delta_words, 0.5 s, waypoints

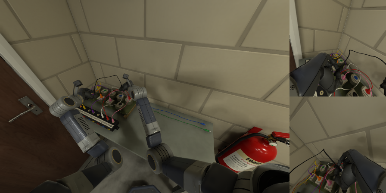R -167 403 554, -82 48 31, 34 -1 94, 1, tips 18 35 106, 19 57 107, 6 45 65, -10 42 58, -22 42 52. L -318 402 483, 47 61 63, 76 8 -65, 2, tips 17 -34 106, 19 -57 108, 7 -45 64, -10 -42 57, -22 -41 52. Base. Camera 624, 0 66 75, 100 0 0

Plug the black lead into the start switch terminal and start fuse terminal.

R up 1 near 1 tipaway 0 close 1t500503499i501496498m500500500r500499500l500500500 L near 1 tipaway 0 close 2t500498499i501503498m500500500r500500500l500500500 B509483541
